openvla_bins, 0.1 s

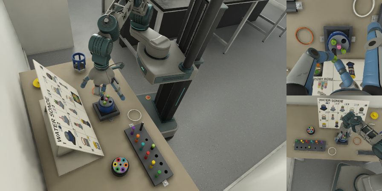R -197 -18 863, -16 64 76, -25 71 -65, 7, tips 0 -13 156, 105 0 153, 0 13 157, -98 0 155. Camera 819, 16 -63 -76

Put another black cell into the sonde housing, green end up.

128 129 129 128 128 128 0 128 128 128 128 128 128 128 128 128 128 128 128
